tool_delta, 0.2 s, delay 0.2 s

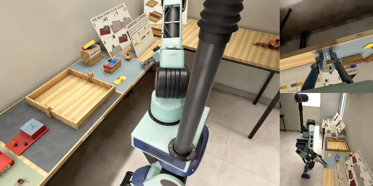R 39 708 1086, -61 71 36, -50 0 -86, 26. Base. Camera 732, 0 67 74, 100 0 0

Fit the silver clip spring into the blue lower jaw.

R492501504501500501500 B500500500
